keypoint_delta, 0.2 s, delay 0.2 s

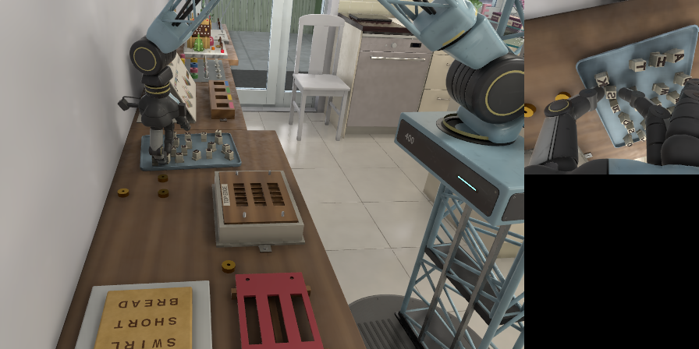R -228 510 1014, 1 99 16, 10 -16 98, 23, tips 0 -25 175, 30 122 159, 0 22 178, -30 122 159. Base. Camera 545, 3 48 87, 100 -7 0

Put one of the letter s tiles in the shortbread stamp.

R500500500501498509499501492t500504500i500503497m500495500r500503497 B500500500
